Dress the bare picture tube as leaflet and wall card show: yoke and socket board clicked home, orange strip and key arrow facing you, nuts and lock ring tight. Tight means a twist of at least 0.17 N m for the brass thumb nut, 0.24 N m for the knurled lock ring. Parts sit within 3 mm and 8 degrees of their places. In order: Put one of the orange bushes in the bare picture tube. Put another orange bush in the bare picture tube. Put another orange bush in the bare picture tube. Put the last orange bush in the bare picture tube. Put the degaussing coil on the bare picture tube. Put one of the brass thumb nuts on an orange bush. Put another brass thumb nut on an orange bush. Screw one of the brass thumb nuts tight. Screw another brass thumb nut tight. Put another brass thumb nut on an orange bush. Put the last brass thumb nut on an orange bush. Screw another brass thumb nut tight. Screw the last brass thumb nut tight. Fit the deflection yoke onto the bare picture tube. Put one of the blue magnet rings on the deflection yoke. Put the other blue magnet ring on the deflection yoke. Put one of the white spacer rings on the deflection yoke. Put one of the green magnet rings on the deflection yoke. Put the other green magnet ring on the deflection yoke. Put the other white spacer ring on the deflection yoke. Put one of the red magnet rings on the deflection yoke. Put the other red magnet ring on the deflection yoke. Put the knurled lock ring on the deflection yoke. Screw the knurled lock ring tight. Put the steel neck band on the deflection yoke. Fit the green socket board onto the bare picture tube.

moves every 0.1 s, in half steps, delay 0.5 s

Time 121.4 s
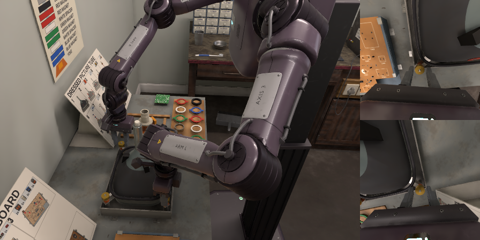C538 R447690452500600500400500503033e486573495 L493690388500600501506499600033e532589331

R503498503
hold
hold
hold
hold
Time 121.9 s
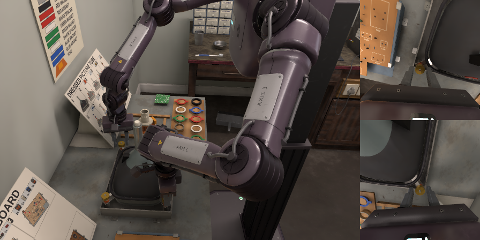C538 R447690452500600500402500482033e486572494 L493690388500600501485499599033e532590331

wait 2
R503498503500524500500 L503498503500524500500
R503498503499552501500 L503498503500552500500
R503498503499574501500 L503498503499576501500
R503498503500592500500 L503498503499594501500
R503498503500600500500 L503498503500602500500
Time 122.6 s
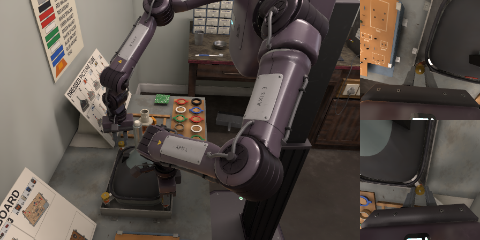C538 R447690452500600501402500482024e486572494 L493690388500600501485499599024e532590331

R503498503499600501500 L503498503500602500500
R503498503499600501500 L502498504500604500500e479486502
R503498503500600500500 L502498504500604500500
R503498503500600500500 L502498504501604501500
R503498503500600500500 L502498504501604501500
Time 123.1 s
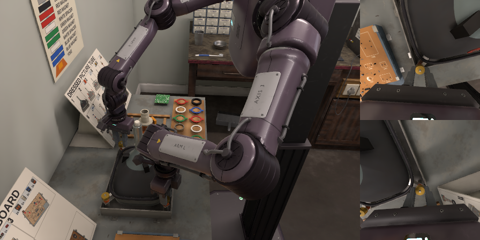C538 R447690452500600501415500553024e488577497 L493690388500600500556500583024e529587331

R504498501500600500500 L502498504501604501500e477482504
R504498501499600501500 L502498504500604500500
R503498503499600501500 L503498506500602500500
R503498503500600500500 L503498506501604501500
R504496501500600500500 L503498506501604501500
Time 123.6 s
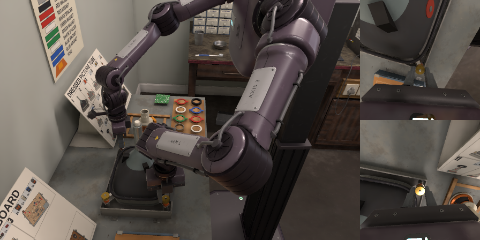C538 R447690452500600501495499600024e490584500 L492690387500600500600500498024e525584331

R504496501499600501500 L503498506501604501500
R504496501499600501500 L503498506500604500500
R504496501499600501500 L503498506500602500500e476482508
R504496501499600501500 L503498506501602499500
R504496501499600501500 L504498504501604499500
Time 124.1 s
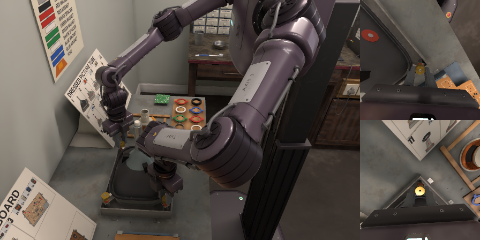C538 R447690452500600501580500560024e494590501 L492690388500600500553500415024e521579331

R504496501500600500500 L504498504501604501500
R504496501500600500500 L504498504501602501500
R504496501499600501500 L504498504501602499500
R504498501499600501500e511512494 L504498504500604500500e474478514
R504498501499600499490 L504498504501606501500
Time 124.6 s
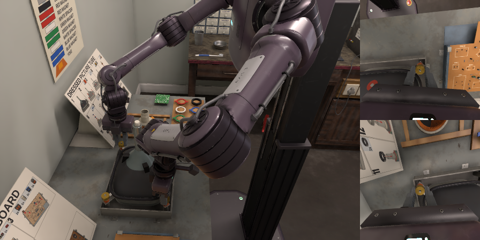C538 R447690452500600501595501469024e498596502 L492690388500600500458500409024e516575333

R504498501499598499500 L506498503500602500500
R503498503499584501500 L504498501500584500490
R501498501499562501490 L504498501500564500490
R503500503500534500500 L503498500500536500500
R503500503500512500500
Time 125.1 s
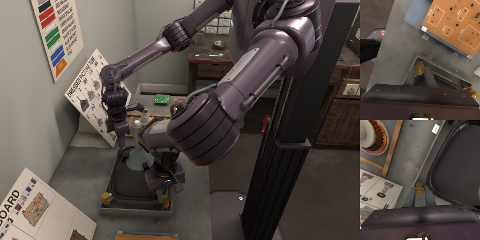C538 R447690452500600501529500404023e502600501 L492690388500600500401500485023e510570335

hold
hold
hold
hold
R503500503500500500514 L501498501499500499514
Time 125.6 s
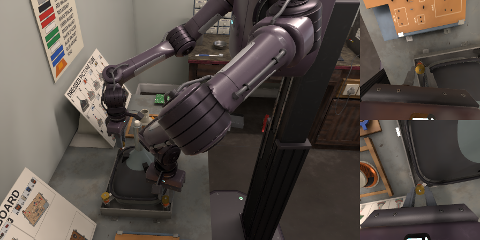C538 R447690452500600500482500402024e505603501 L493690388500600501405499533024e508568337

hold
hold
hold
hold
hold
hold
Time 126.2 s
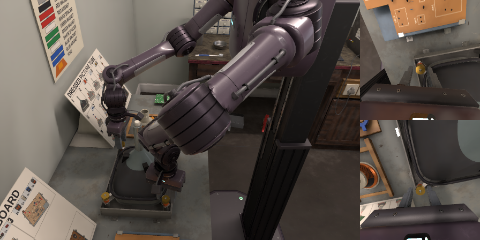C538 R447691452500600500481500402038e505603501 L493690388500600500405500533038e508568337

hold
R501496501
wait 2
R504498501
hold
L503496503
R503494503 L503494503
R503488503 L501488501
R501480501 L501480501
R503472503500496500520 L503472500500498500500
R504472507500480497500 L510464495500480500500
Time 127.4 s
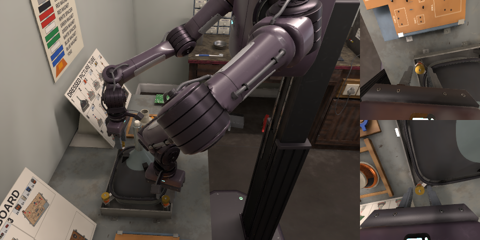C538 R447690452500600500481500402038e505603501 L493690388500600500405500533038e508567337

R506480511500460494500 L519458488500460500500
R509482520500440492500 L535456478500442500500
R514482529501426490500 L550454467500428500500
R517486535504420490500 L560456460500422500500
R515488536504420490500 L561464458500424500500
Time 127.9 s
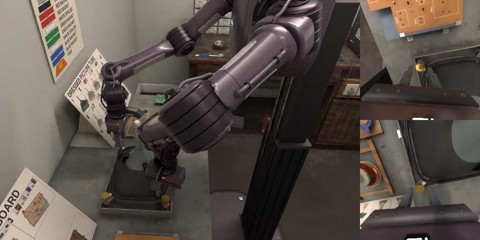C538 R447685452500600500485500401038e505603501 L493685388500600500405500530038e510564334

R512490531505428491500e472468504 L553478467499438499500
R511492527507438493500e466458507 L539490476499454499500e538490483
R508494529507440493500e472458509 L529498481499464499500
R511494532508432494500e476460513 L519504488500472500500
R514492535510422495500e481466520 L514508494500482500500
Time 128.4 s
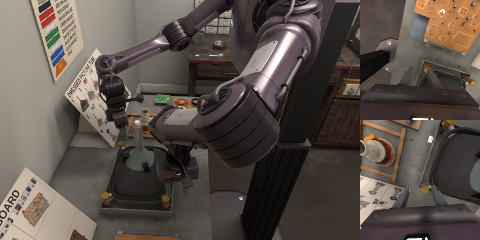C538 R450681459507600505548500412058e500598504 L505673380500600501405500468038e529559320

R515494536510418495500e490478526 L507506498499492501500
R514494538511420497500
R514494538511418500500 L503498503500500500500
R514496535511418502500
R511498535510418504500
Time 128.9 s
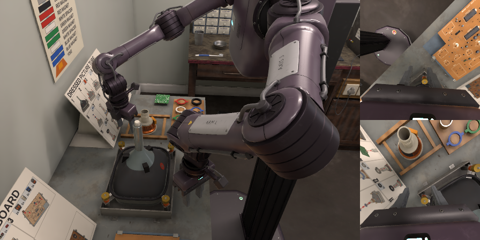C538 R452680467507598517592501460058e493588509 L513672373500600501424501435038e537558317

R511498535509418505500
R514498535507418507500
R514498535509418508500
R512498534507418510500e521456577
R514500532505418510500e525446578
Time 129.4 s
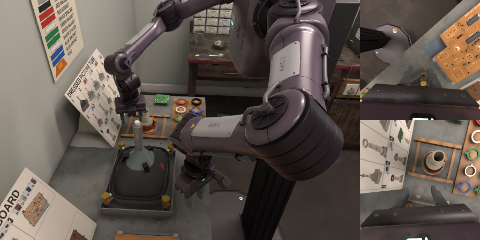C538 R456679476489596527593500538058e494584521 L514673373500600500426500433038e538558317

R512500534502416510500e534442578
R514500532502416510500e539442575
R514500532498416511500e543448565
R512502531496416510500e554466562
R512504531493416510500e568492559
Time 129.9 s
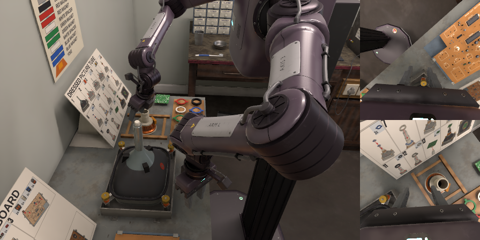C538 R459679486464592515538500593058e499574542 L514673373500600500426500433038e537558317

R514506529493420510500e569508549
R512508525493428510500e556514534
R508508521493440507500e532512516
R505508513494458503500
R503506503496476502500
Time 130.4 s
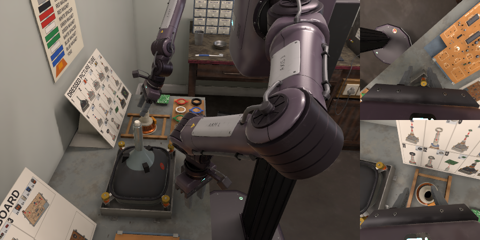C538 R462679494457588482460500592058e514564560 L514672373500600500426500433038e537558317

R503504500499488501500
hold
hold
hold
hold
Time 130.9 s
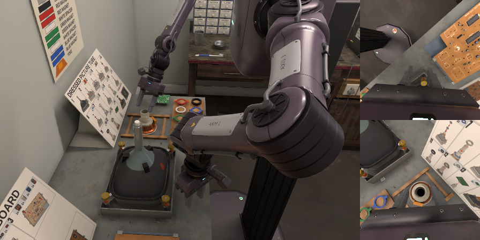C538 R465682499469584455418500557058e521566565 L514673374500600500426500433038e537558317

hold
R501500499 L501500499
hold
L501500499
hold
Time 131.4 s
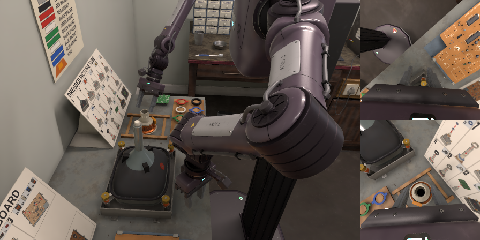C538 R465682500470584454416500554058e521566565 L514673374500600500426500433038e537558317

hold
R501508499
R501518499
R501526499
R500530500
R501538501
R501540501
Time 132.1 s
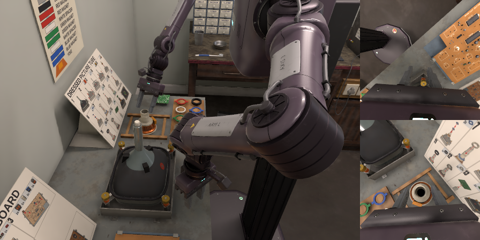C538 R465682499470584454416500554058e521566565 L514673373500600500426500433038e537558317

R503534500
R503522500
R503510500
hold
hold
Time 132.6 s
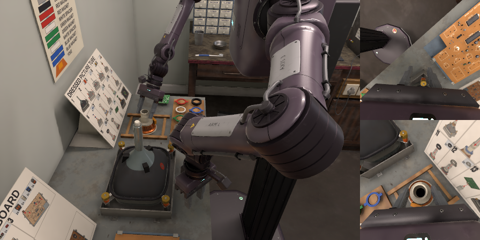C538 R465693499470584454416500554058e518572561 L514673373500600500426500433038e537558317

R500500500500500500466
hold
R501498501
hold
hold
hold
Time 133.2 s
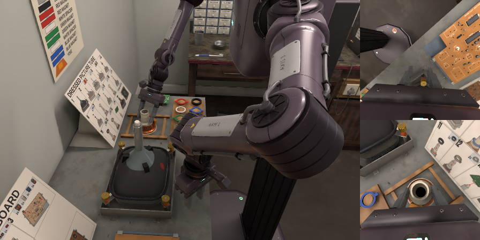C538 R465696499470584454416500554058e517574559 L514673373500600500426500433038e537558317

hold
hold
R503490500
R503480500
R500462500
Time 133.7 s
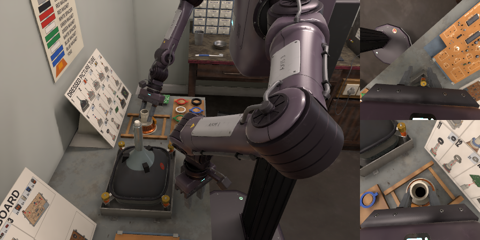C538 R465696499470584454416500554037e517574559 L514673373500600500426500433038e537558317

R501442496500502500500
R501422479500508500500
R503410459500514500500e513462518
R504398440499518501500e510462515
R505392428499520501500
R507392419500522500500
R506392415500522500500
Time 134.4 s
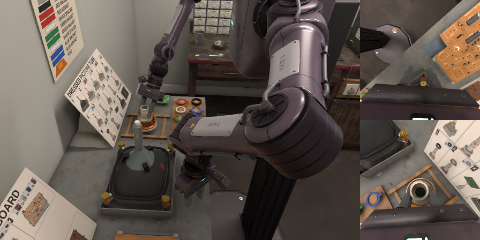C538 R465686499470584455417500556037e521567564 L513673373500600500426500433038e538558317

R504394411500522500500
R504398411499522501500
R505402406499522501500e414478433
R507406402499522499500e397468409
R507410396500522500500
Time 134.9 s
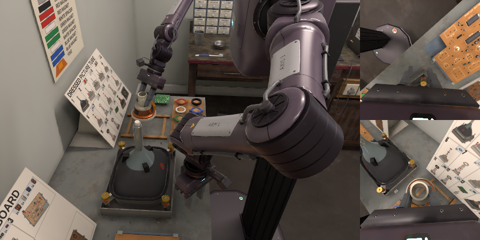C538 R466658480462584462429499570037e520560565 L514673373500600500426500433038e537558317

R506416391500522500500
R508430384500522500500e415442333
R509446385500522500500e443408326
R509470399499520501500e474414344
R509494420499516501500e496440373
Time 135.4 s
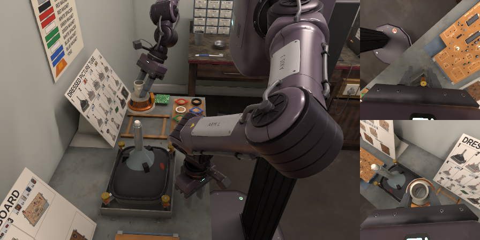C538 R467631455455584470445500584037e496553545 L513673373500600500426500433038e537558317

R507506449500510500500e503470415
R505508474500506500500e504486452
R503504491e502494480
Re501498493
hold
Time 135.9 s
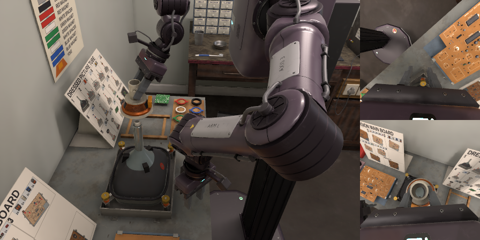C538 R468618425449584480463499593037e484534502 L514673373500600500426500433038e537558317

hold
R503500503
R503506506
R503514506
R504522504
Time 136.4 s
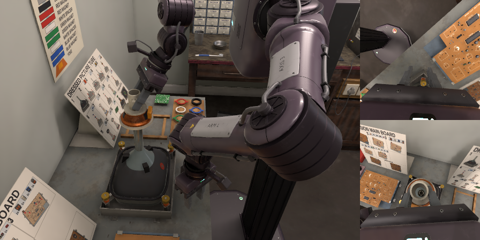C538 R468620419449584482467499594037e484532496 L513673373500600500426500433038e537558317

R503534503
R503544503
R503552503
R504558501
R503564503
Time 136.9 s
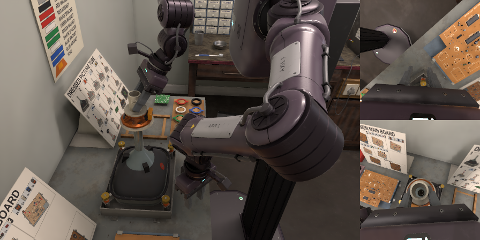C538 R468623419449584482466499594037e484534496 L514673373500600500426500433038e537558317

R503564503
R503562503
R503558503
R503550503e500526489
R503542503e501518487
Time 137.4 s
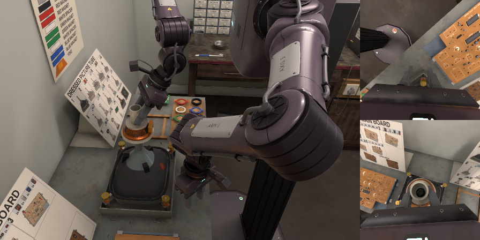C538 R468637420449584482466499594037e483543493 L514673373500600500426500433038e537558317

R503528503
R501518501
R503514503
R503516503
R503516503
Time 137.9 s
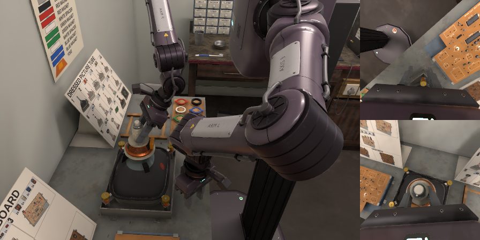C538 R468654420448584482466499594037e483552490 L513673373500600500426500433038e537558317

R503520503
R503524503
R503526503
hold
hold
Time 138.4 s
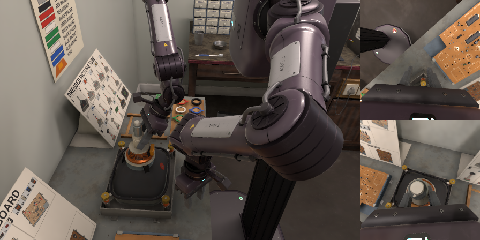C538 R468659420448583482466500594037e483555489 L514673373500600500426500433038e537558317

hold
hold
R503512503
R503504503
R503498503
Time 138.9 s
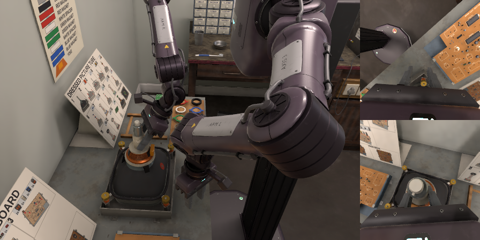C538 R468660420447583481466500594037e483555489 L514673373500600500426500433038e537558317

R503490503
hold
hold
R501488501
hold
hold
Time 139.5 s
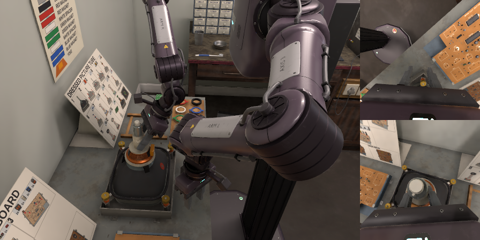C538 R468660420448583482467500594037e483555489 L513673373500600500426500433038e537558317

R501490501500500500523
hold
hold
hold
hold
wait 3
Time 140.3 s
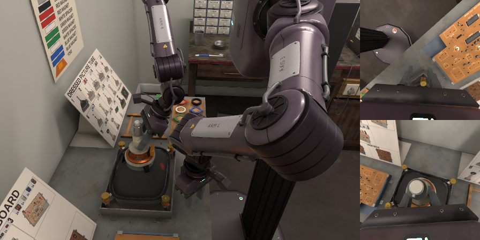C538 R468660420449584482467500594037e483555489 L514673373500600500426500433038e537558317

hold
hold
hold
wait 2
R504498504
hold
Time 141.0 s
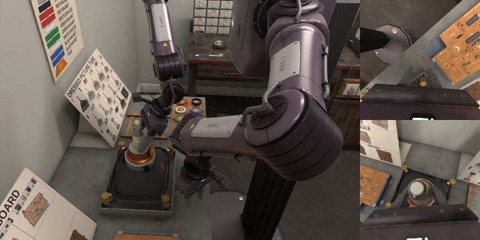C538 R468659420449584482467500594060e483555490 L514673373500600500426500433038e537558317

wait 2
R513496507
R529494510
R553488520
R572488532
R571504550500498500500
R559528569500494500500e498506526
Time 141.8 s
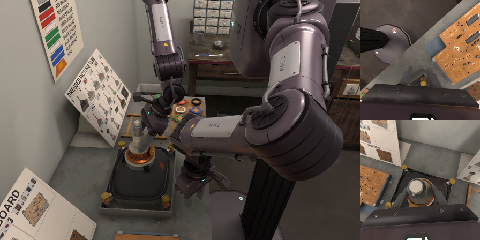C538 R469659420449584482467500594060e483555490 L514673373500600500426500433038e537558317

R550550590500494500500e497504535
R541562599500494500500e499516557
R529554580500494500500e502520559
R519538556e503510535
R516530542500498500500e499500513
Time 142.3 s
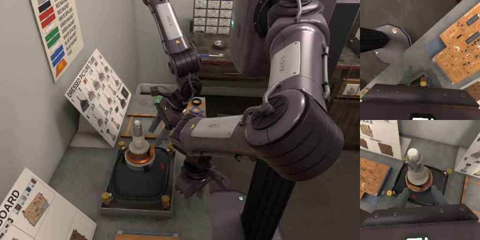C538 R483658427449584481466500594060e483556492 L514673373500600500426500433038e537558317

R517530538500496500500e506520552
R517530538e523550610
R516532545499498499500e547568634
R513534551499496499500e559564621
R511534549499496501500e560554591
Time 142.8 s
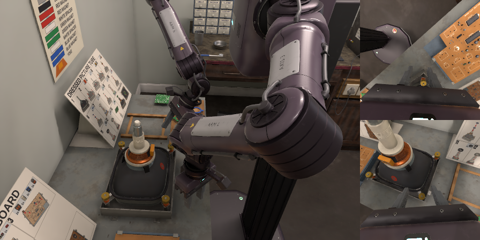C538 R493673450450584479461500592060e483560504 L513673373500600500426500433038e537558317

R513532542500496503500e553544566
R514536543e548536551
R519550556499496501500e553534549
R522558564499494501500e554532545
R520546552e545524534
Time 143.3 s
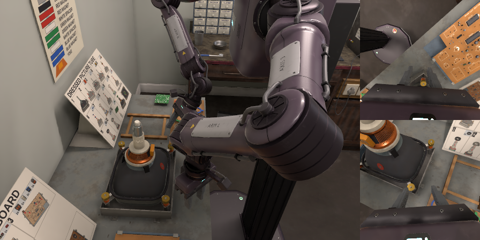C538 R496682461451584478459500591060e495576534 L514673373500600500426500433038e537558317

R512528531e532516522
R506512514500498500500e516506512
hold
hold
hold
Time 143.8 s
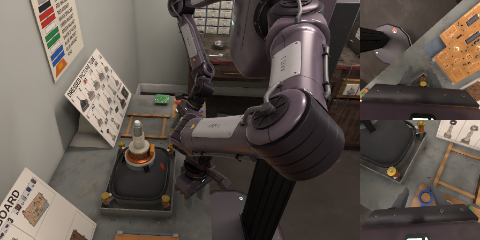C538 R501695476451584476455499589060e509585546 L514673373500600500426500433038e537558317

hold
R503500500
R504508498
R503516497e511514500
R503522497e521520504
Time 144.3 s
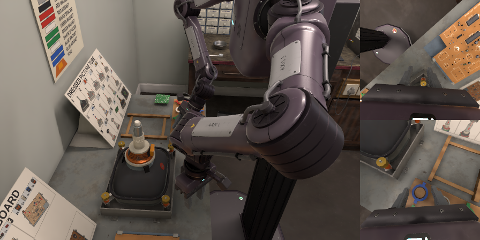C538 R502697478451584476454499589060e511586548 L513673373500600500426500433038e537558317

R503526503e524522503
R501524501e520520502
R501520501e514516500
R501512501
hold
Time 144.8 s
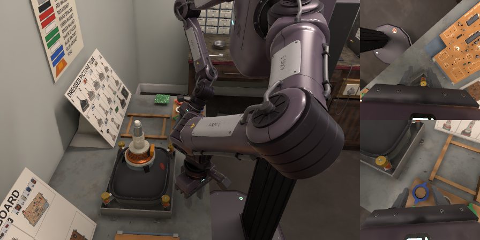C538 R502700478451584476454499589060e513589548 L513673373500600500426500433038e537558317

hold
R503498500500500500483
hold
hold
hold
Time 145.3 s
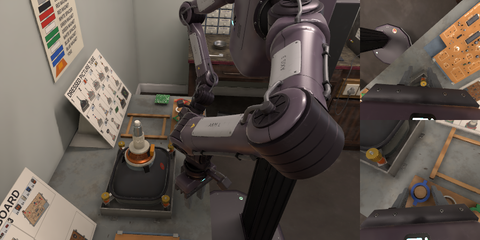C538 R502705478451584476454499589060e517592547 L514673373500600500426500433038e537558317

hold
hold
hold
R501498501500500500490
hold
hold
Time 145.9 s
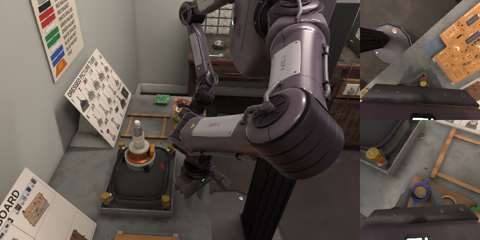C538 R502705478452584476454499589050e517592547 L514673373500600500426500433038e537558317

hold
R501500501
hold
R500502500
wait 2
R501496501
R501492501e512498511
R501482501e518496516
R503472500499498501500e513488521
R498456490499488501500e515476531
R491440478500474500500e523464543
R482418464499460499500e527452550
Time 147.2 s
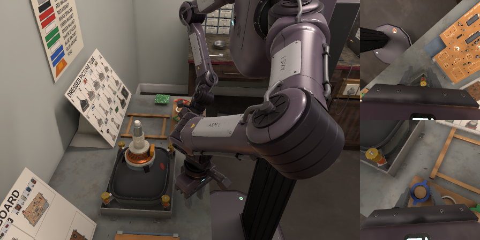C538 R502704478452584476454499589050e518592549 L514673373500600500426500433038e537558317

R474400451499450499500e513442542
R470390442500444500500
R470390436500442500500
R468394435499442499500
R468396435500444497500
